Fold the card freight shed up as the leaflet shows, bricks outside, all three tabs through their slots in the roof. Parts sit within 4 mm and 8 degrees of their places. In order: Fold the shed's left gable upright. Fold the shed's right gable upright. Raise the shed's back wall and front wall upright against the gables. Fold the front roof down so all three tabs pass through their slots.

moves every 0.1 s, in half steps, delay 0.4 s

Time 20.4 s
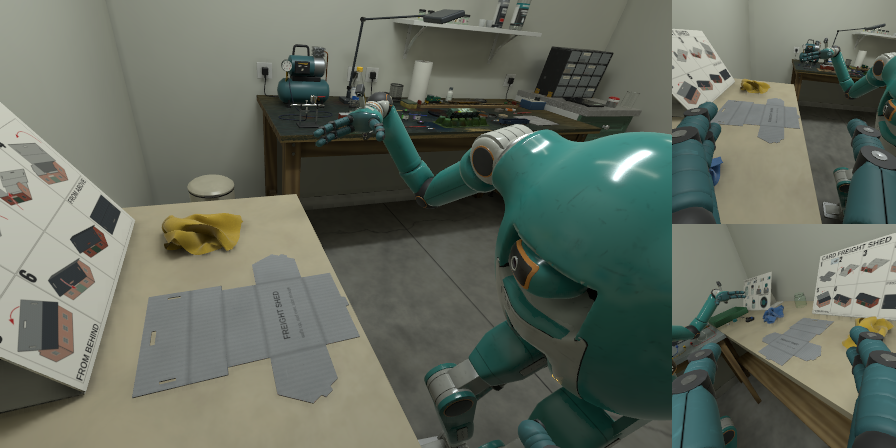C532 R511559433462510408411523539126t500425646i512574647m488574647e579609472 L520559270469514594595495532126t500575645i512426647m488426647e601591225

hold
B499498501
B497493502
B494486504
B491479506
B489474507
B488470508
B487467509
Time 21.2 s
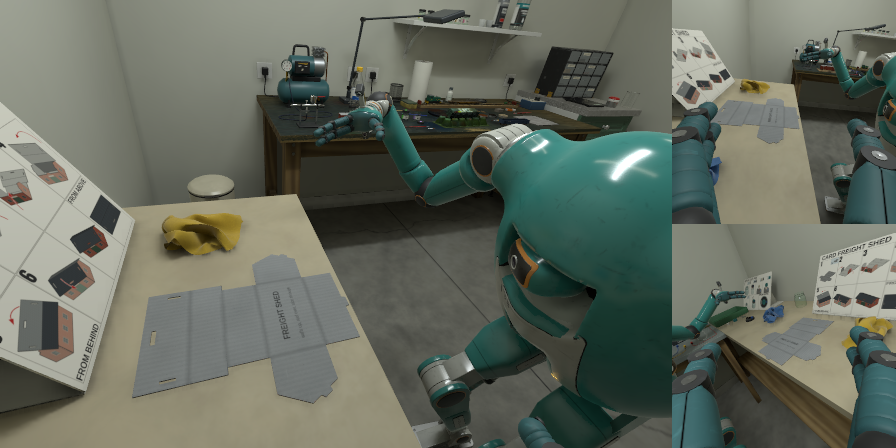C532 R511559434462510408411523539126t500425646i512574647m488574647e579609473 L521559271468514594594495533126t500575645i512426647m488426647e602591226

B486466510
B486468509
B487470508
B489474507
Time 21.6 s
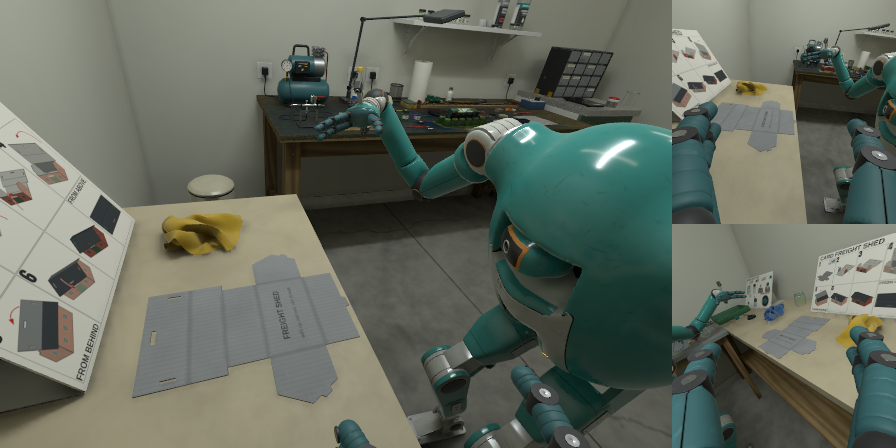C532 R511559444464510407410523537126t500425646i512574647m488574647e578609484 L525559282466514593594495535126t500575645i512426647m488426647e606591237

B492479506
B494486505
B497493503
hold
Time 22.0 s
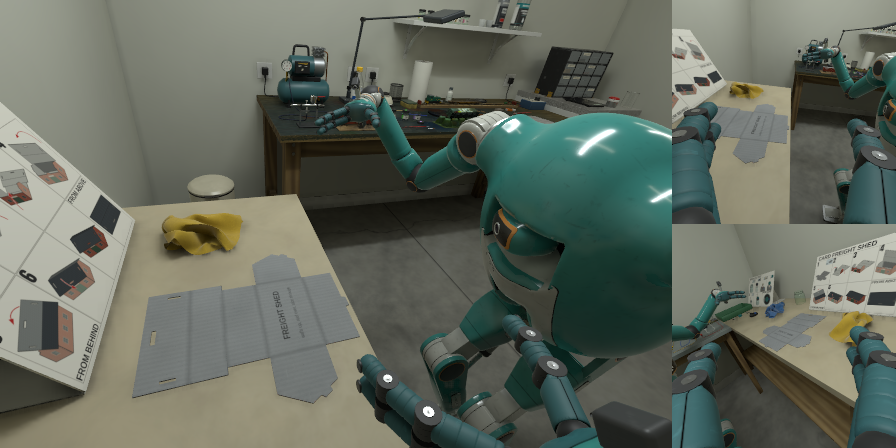C532 R511559457467510406409523535126t500425646i512574647m488574647e577609498 L529559295464514592593495537126t500575645i512426647m488426647e611591252

hold
hold
hold
hold
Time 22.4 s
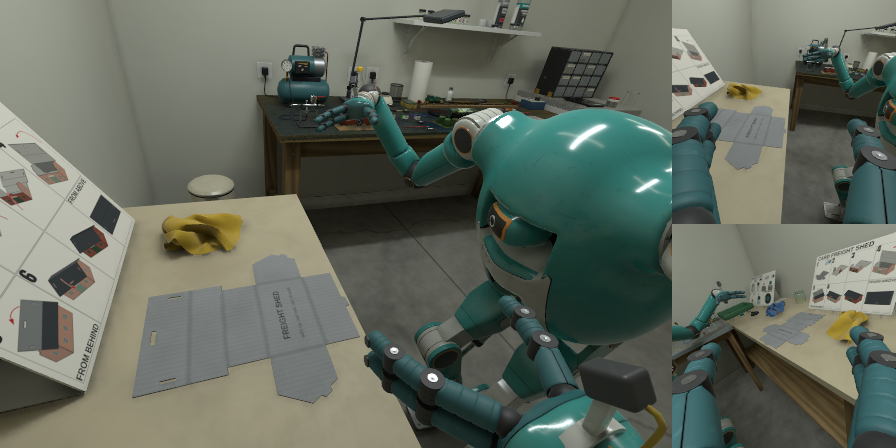C532 R511559461468510406409523533126t500425646i512574647m488574647e576609504 L530559300462514592592495538126t500575645i512426647m488426647e614591259

hold
hold
hold
hold
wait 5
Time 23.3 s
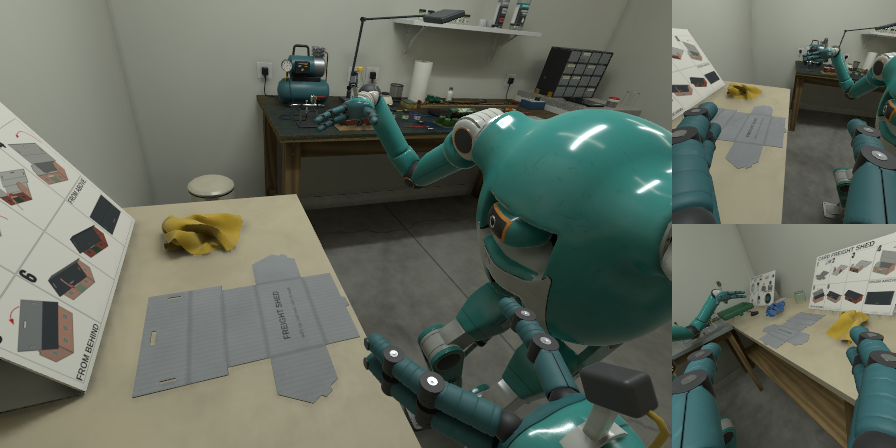C532 R511559461468510406409523533126t500425646i512574647m488574647e576609504 L530559299463514592592495538126t500575645i512426647m488426647e614591259

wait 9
R498504444509496499500t500508500i500492500m500492500 L494504517497490484500t500492500i500509500m500509500
R494508389516494497500t500512500i500488500m500488500 L486506533495482468500t500488500i500512500m500512500
R493512369518492498500t500511500i500489500m500489500 L482510536493478461500t500489500i500511500m500511500
R493514369520492499500t500509499i500490499m500490499e447480499 L480512535493476461500t500491499i500511499m500511499
R492518373520492499500t500507500i500489500m500489500 L479514535492476463500t500493500i500511500m500511500
R492520378520492499500t500506500i500489500m500489500 L479516533492478463500t500494500i500511500m500511500
R490522385520492499500t500506500i500488500m500488500 L478518530493478461500t500494500i500512500m500512500
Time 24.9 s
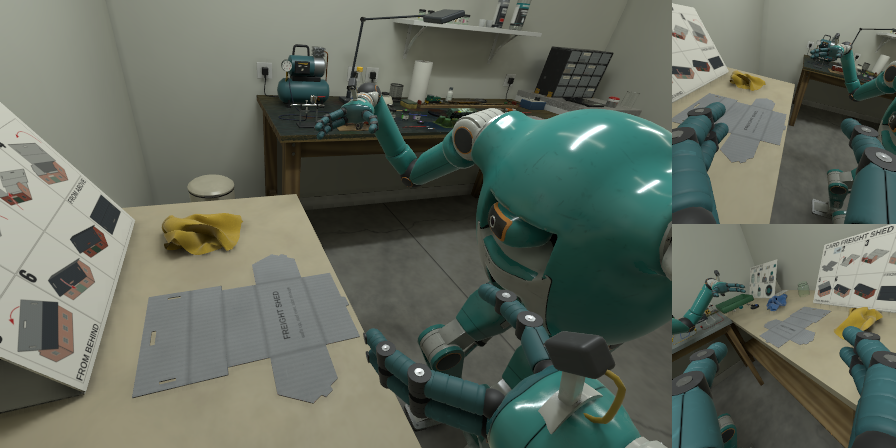C532 R510560445471518406408521532113t500434646i512564647m488564647e573608505 L528560304458522588587483546113t500566646i512436647m488436647e616588257

R487524391520492497500t500507500i500489498m500489498 L475520527495476462500t500493500i500512497m500512497
R487526399522492498500t500507500i500490496m500490496e413444482 L474522524494476464500t500492500i500508498m500508498
R484528406522492500500t500508500i500495497m500495497 L474524524492478463500t500492500i500505497m500505497
R482528416520494499500t500508498i500498497m500498497 L475524522493478461500t500491498i500502498m500502498
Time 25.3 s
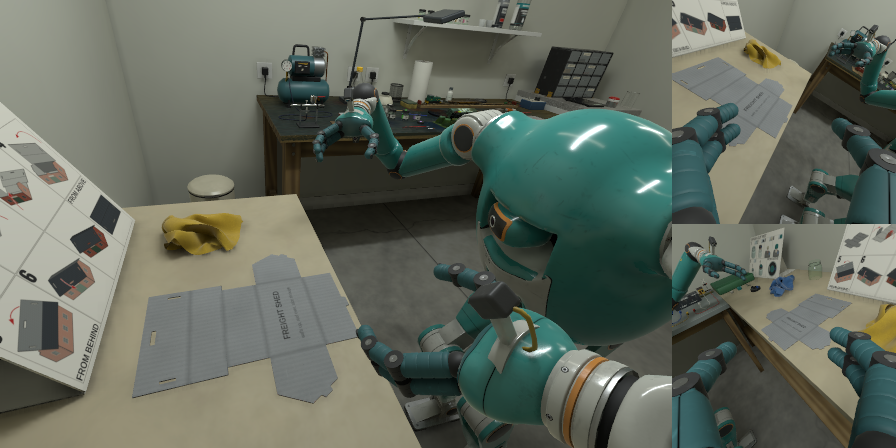C532 R508564418478532408406518529093t500443646i512552647m488552647e560602505 L523564311452540578569463562093t500558646i512448647m488448647e616577253

R479530424520494499500t500505497i500500499m500500499 L473526522493478461500t500495498i500501500m500501500
R477530431520492499500t500505500i500493499m500493499 L471528519492478463500t500495500i500507498m500507498
R476532440520492497500t500501501i500499500m500500499 L470528517492476463500t500499498i500500499m500500499
R475532448520492497500t500506500i500497500m500497500 L471530515492478463500t500492499i500504499m500504499
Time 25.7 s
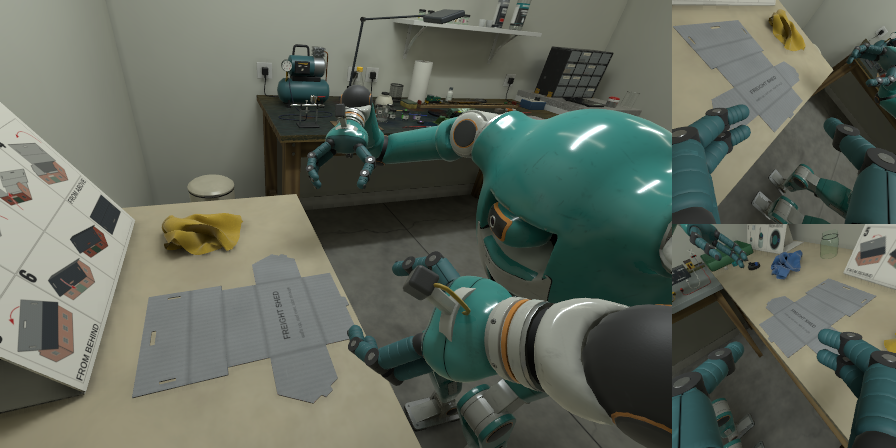C532 R505570396484547413404515525073t500451646i512541644m488541644e542590501 L517570316454558567545450574073t500549646i512458644m488458644e610566252

R474532456520492499500t500513498i500494499m500494499 L471532515492478463500t500484498i500508499m500508499
R474536462517494500500t500501500i500501500m500501500 L470534512493480467500t500500498i500497500m500497500
R473540469515494499500t500504500i500498500m500497500 L469536510493482472500
R472544472515496499500t500494498i500506501m500505501 L466544506495484473500
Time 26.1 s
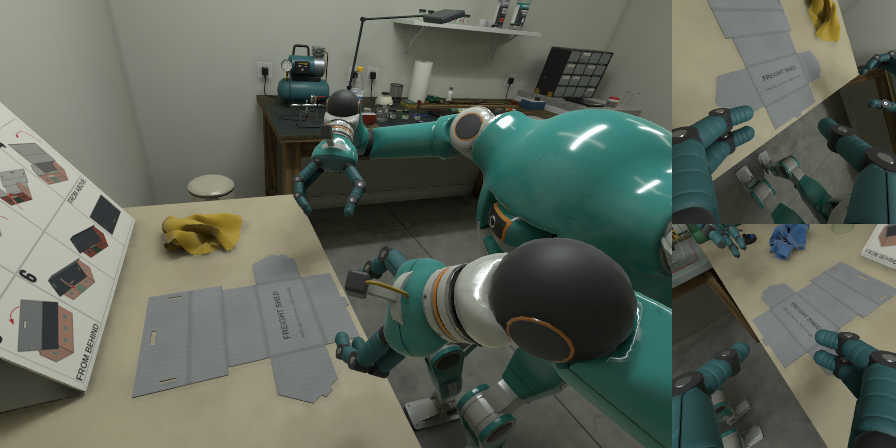C532 R500577382491560420403514521065t500456645i512538643m488538642e527582490 L511576320462573557516445582064t500543644i512462642m488462642e597561255

R473546475515496499500i500504500 L462548505495484474500i500497500m500497500
R474548479515494499500i500504500m500504500 L461550502495484474500
R477546483513494499500 L461548501494486476500
R485530490 L477530500497490484500
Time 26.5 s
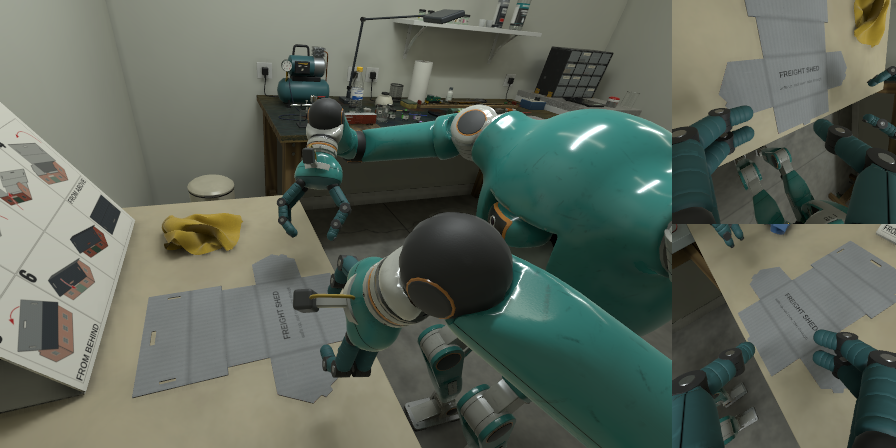C532 R494585374496569428402512518058t500462644i512537642m488537642e519581479 L505584322474583549491448585062t500540642i512461642m488461642e584560261

R494510498
hold
hold
hold
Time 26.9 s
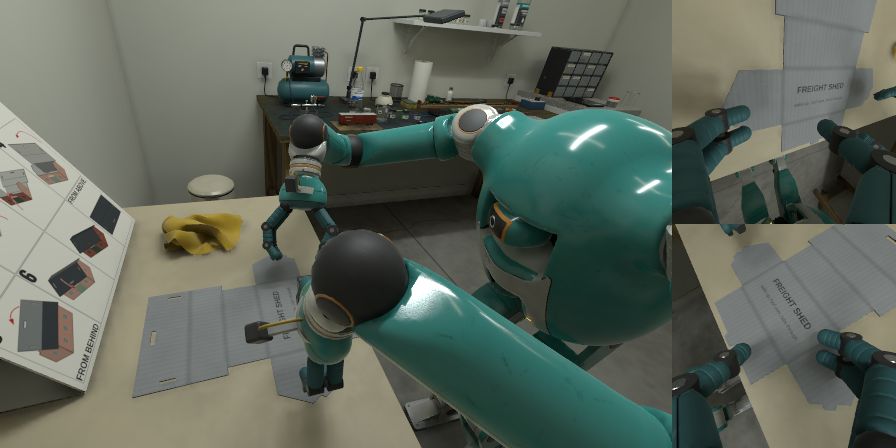C532 R489595370499577436402512515065t500458642i512541643m488540643e516582471 L497595322485589543472454584066t500542641i512459642m488459642e573562269

hold
L498500499
hold
L498500499
hold
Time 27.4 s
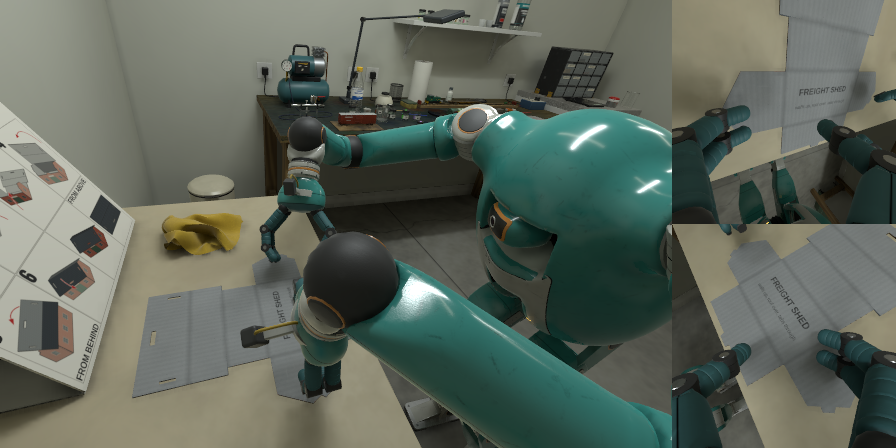C532 R489596370499576436402511515065t500458642i512541643m488541642e516582471 L497595322485589543471454584066t500542641i512459642m488459642e572562269

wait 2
R502520488 L506526483
R506538479 L510548467
R506540483 L509548471
R502532494 L504532489
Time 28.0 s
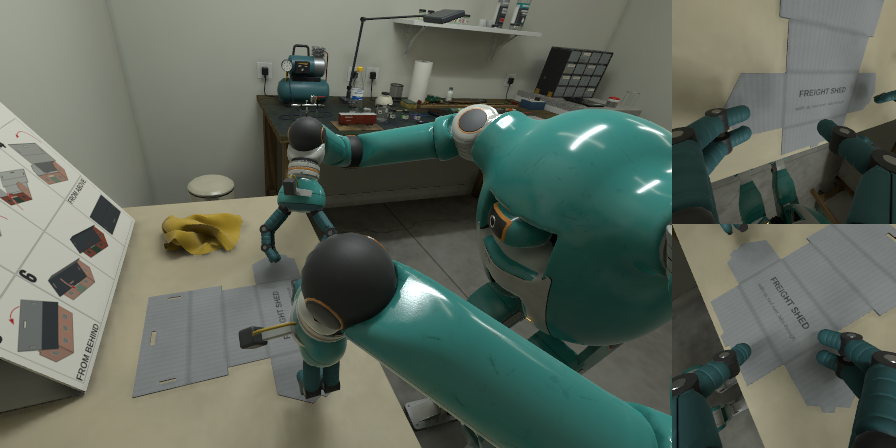C532 R489596370499576436402511515065t500458642i512541643m488541642e516582471 L496595322485589543471454584066t500542641i512459642m488459642e572562270

R500524500 L502516501
R499516502
L500504500
R501514503m500502502
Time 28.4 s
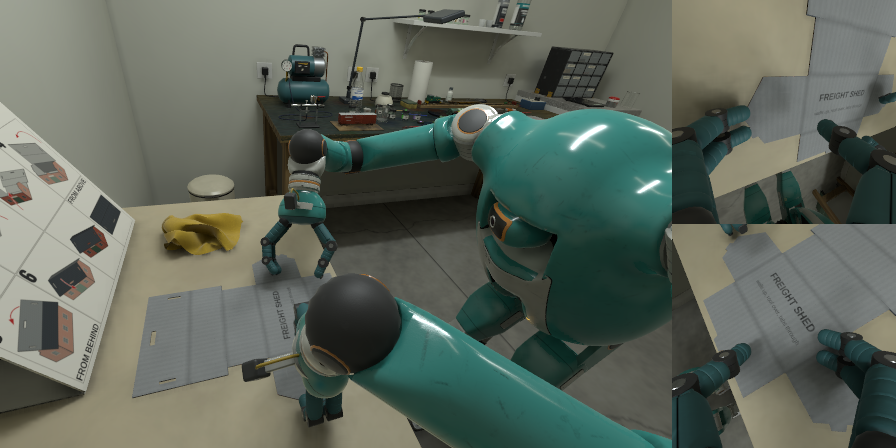C532 R489602366499576436402511515065t500458642i512541643m488541642e516586469 L498603317485589543471454584066t500542641i512459642m488459642e575565267

Lm500499501
Rm500503502 Li500498501m500498501
L499502502
L495504513
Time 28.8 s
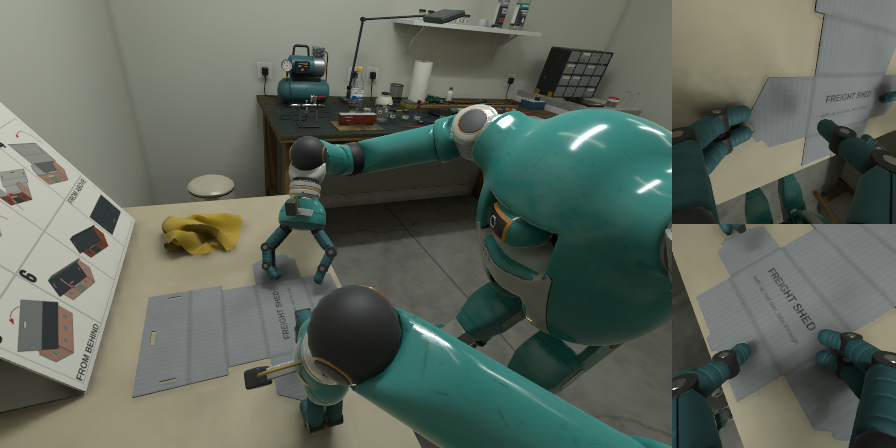C532 R489604366498576435402510515065t500458642i512541643m488539641e517587469 L498604317485589543471454584065t500542641i512460642m488460642e575566267

Rm500504502 L493504523500498500500
L495504519i500498500m500498500
hold
Rm500504503 L498502510
Rm500505503 L500494506i500503501m500504501
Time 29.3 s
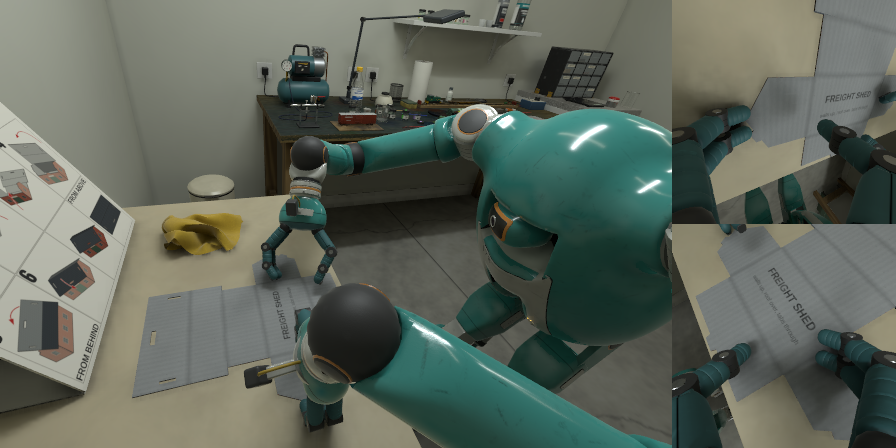C532 R489604366497576435402509515065t500458642i512541643m488540642e517587469 L498604318485589543471454584065t500542641i512460643m488460643e575566268

L499478508i500504501m500505501
R500516500 L496462509i500506500m500507500
Rm500506502 L494452517i500507500m500508500
L490450526i500508500m500509500
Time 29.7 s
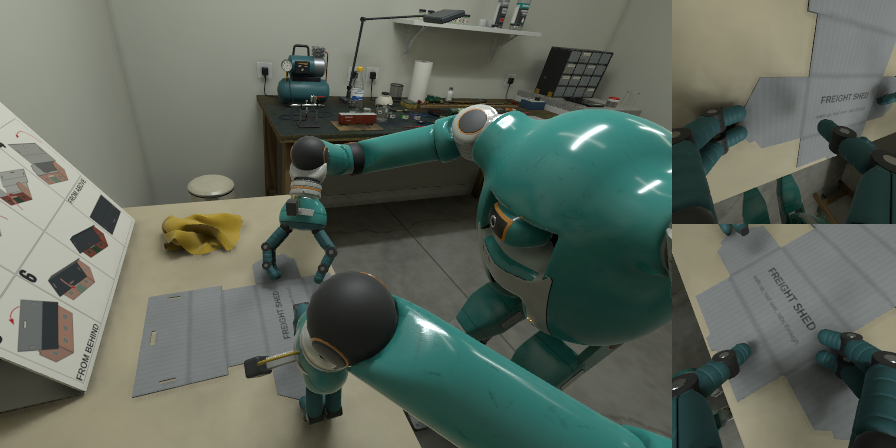C532 R489604366497576435402509515065t500458642i512541643m488540642e517587469 L497604319485590542470456584070t500542642i512455642m488455642e574566268

Rm500507502 L487452536506500502500m500509500
L484458543509500504500i500509499m500510500
L481466546514500503500
Rm500507502 L479476552518500504500
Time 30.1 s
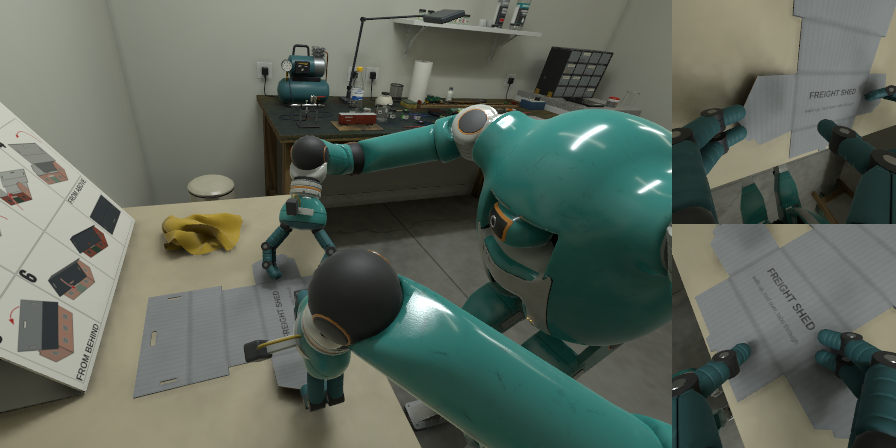C532 R489604367497576435402509515065t500458642i512541643m488539643e517587469 L497597321485589542470455584071t500542642i512455643m488454643e573563269

L480488554519500507500i500501500m500503500
R500516500m500508502 L480498554519500507500i500498500m500499500
Rm500508501 L479506552519500507500i500496500m500498500
L479514550519500507500m500497500
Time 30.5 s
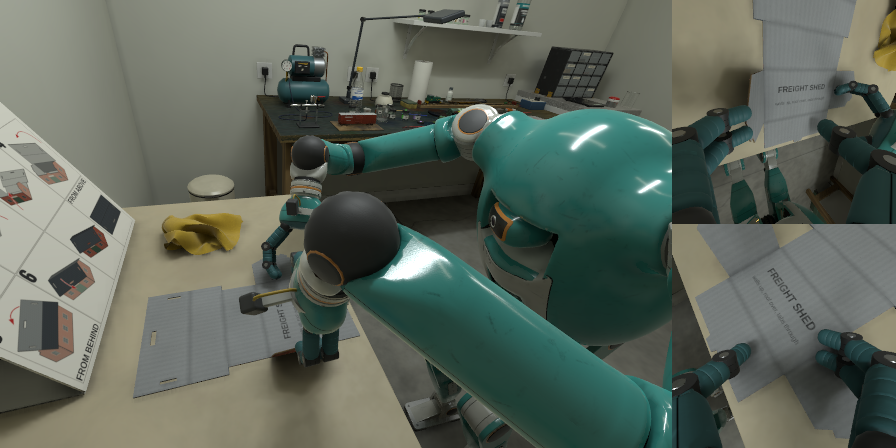C532 R489604367497576435402509515065t500458642i512541643m488540643e517587469 L495587328483587546471451582063t500542642i512462642m488462643e568560272

Rm500508501 L481526544515500506500m500497500
Rm500508502 L484536537509500504500m500497500
Rm500509502 L489546528m500497500
L492550521m500497500
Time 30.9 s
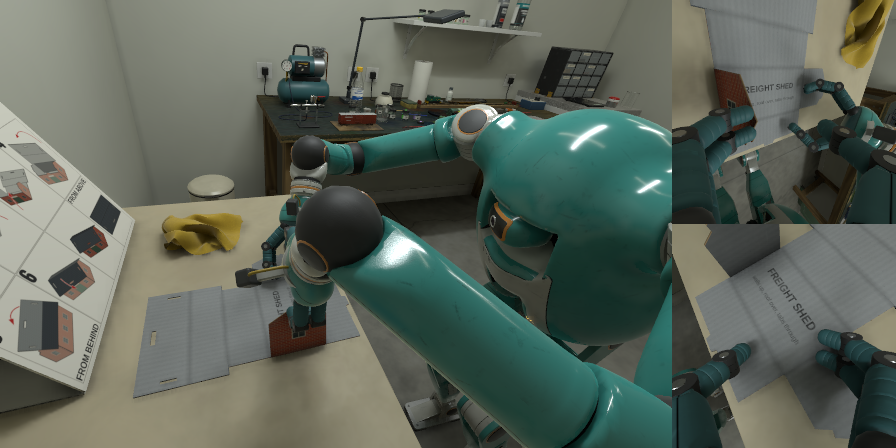C532 R489604367497576435402509515065t500458642i512541643m488540643e517587469 L490586340480579557473439575062t500542641i512462642m488464642e565563276

L493548512m500497500
R500512500 L495538509
R500498500 L496524505
R497482501502502494500 L497508501m500498501
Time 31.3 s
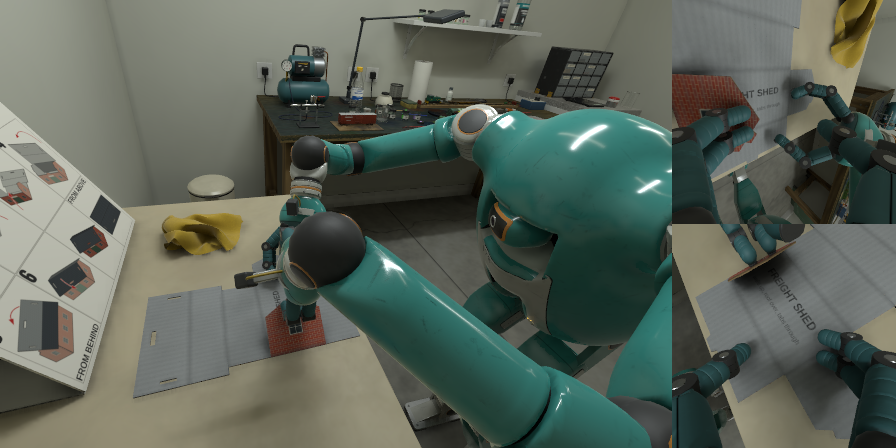C532 R489604367497576435402509515065t500458642i512541643m488540642e517587469 L487593349478574563475433570065t500542641i512460642m488461642e564570279

R492470505505512487500 Li500498501
R489466513508522479500m500497499
R487470517508528478500m500493499 Lm500496501
R487476517509528476500 Li500497501
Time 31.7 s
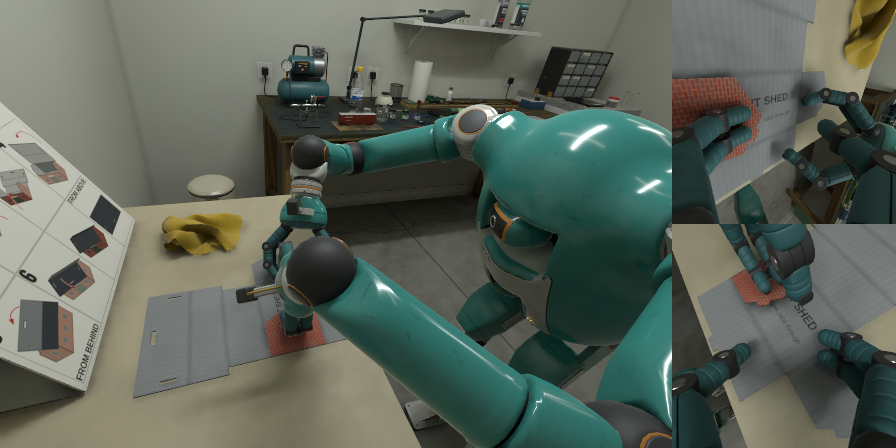C532 R490603367498577436402510515067t500458642i512541643m488543643e517587469 L487600351477574563475433570065t500542641i512460642m488460642e564574281

R486480516509528476500m500496499
R486482514511528476500m500498499 Lm500496501
R486484514510528478500 Li500496501m500495501
R486490514510526478500
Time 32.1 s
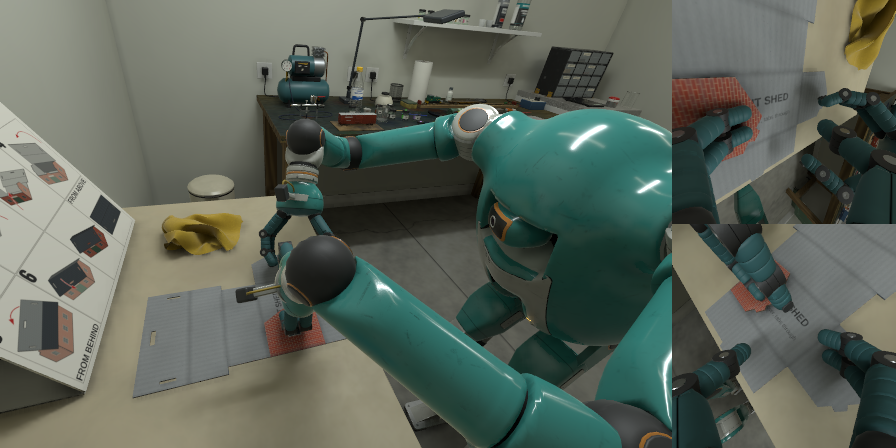C532 R488597369499580440407521530068t500458642i512541643m488545644e514582468 L486600351478575563475433570065t500542641i512461642m488460642e564573281

R484494515511526476500
R484496515509528476500
R484502513508528478500 Li500496501m500495501
R482504513510528478500
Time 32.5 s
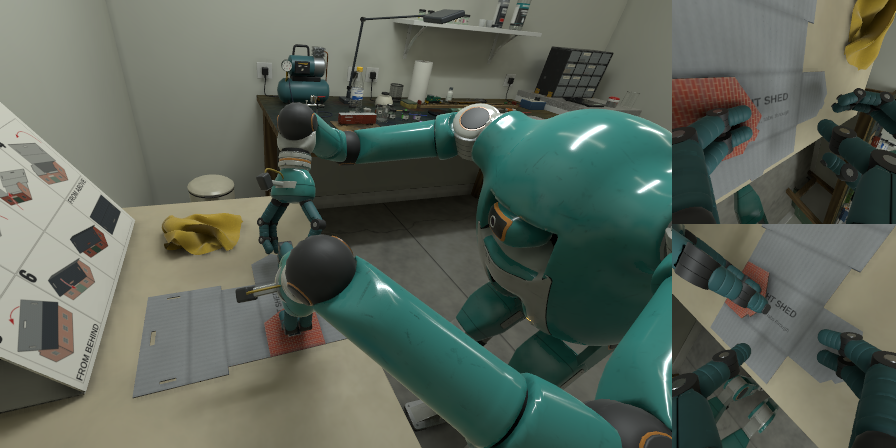C532 R485593372502584446420534550066t500458642i512541643m488541643e512577466 L486600351477575563475433570065t500542642i512460643m488460643e564573281

R481508512510528478500 Li500495500
R478510513510528478500
R478514513511526476500 Lm500495500
R481514510508524478500 L501504498
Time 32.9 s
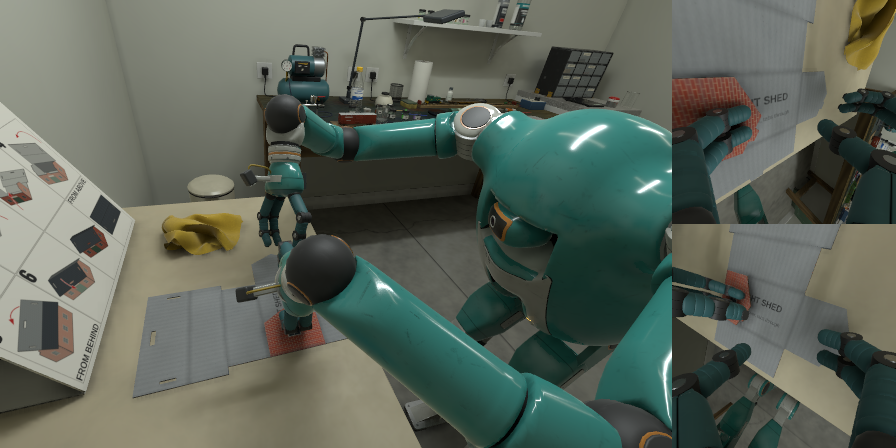C532 R482592376506587451440543567066t500458642i512541643m488541642e511575464 L486600351477575563475433570065t500542642i512460643m488460643e564573281

R489512507505516487500 L503486493m500494500
L504464482496500499500
L509448469493500497500i500499500m500499500
L515450459487500495500i500502500m500503500
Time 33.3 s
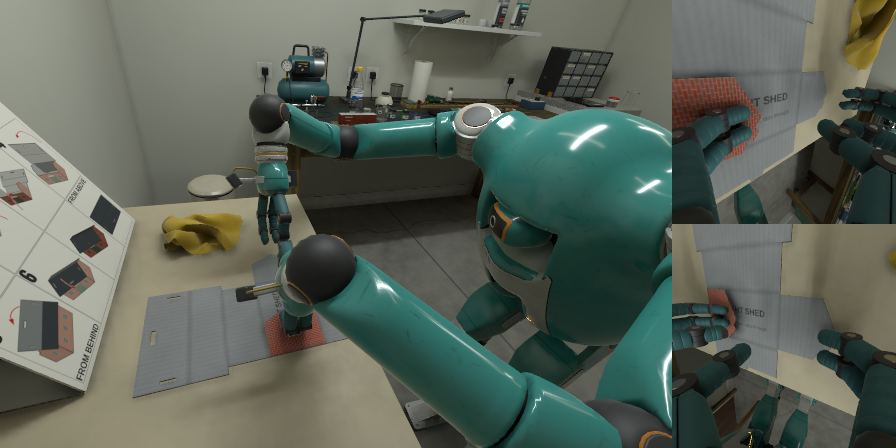C532 R478594379513589456463545581066t500458642i512541643m488541642e509573461 L486600351477575563475433570066t500542642i512459643m488460643e564573281

L520462448483500494500i500503500m500504500
L518470445483500494500
L512456462489500496500m500502500
L508440484494500500500t500497497i500505494m500505494
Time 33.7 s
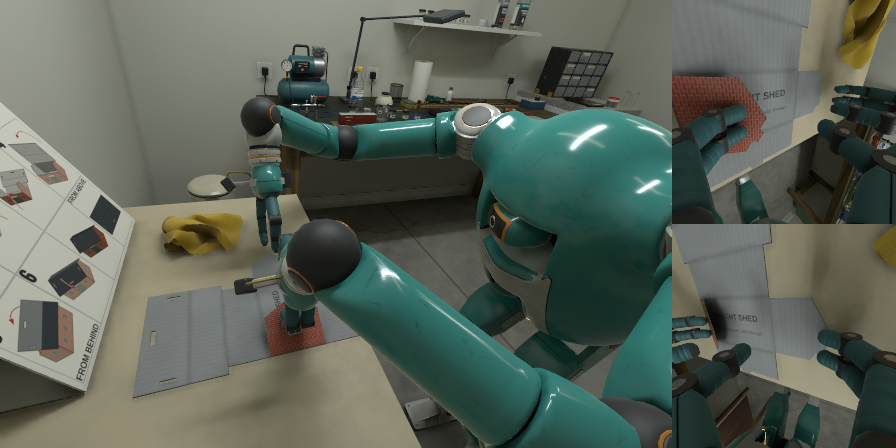C532 R477595380515589457471546584066t500458642i512541643m488541642e509573460 L488593347478577560474436572070t500542642i512456643m488455643e564569279

L516460504485498505500t500495493i500506493m500506493
L525494514474496512500i500505493m500505493
L529512519468494516500t500497495i500503495m500503495
L525514518470494517500t500498497
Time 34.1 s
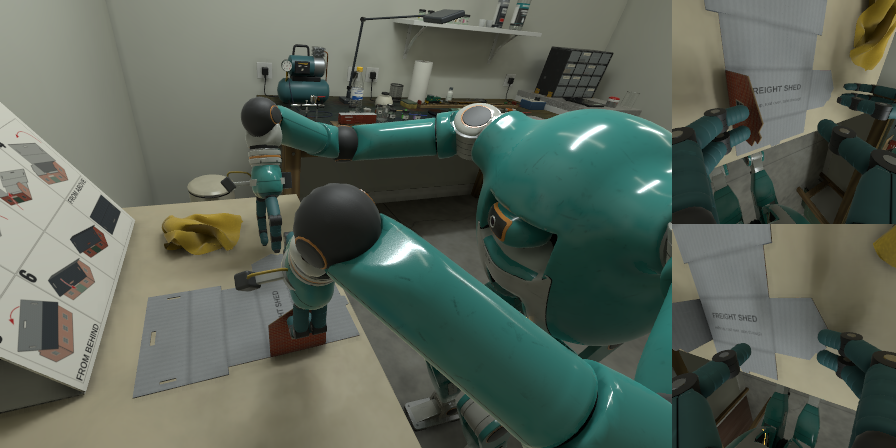C532 R477596380515589457471546584066t500458642i512541643m488541642e509573460 L491585337481583552472445578067t500542642i512458643m488458643e565561275

L515510512481496510500
Lt500499501i500501500m500501500
Lt500498503i500504499m500504499
Lt500500499i500499500m500499500
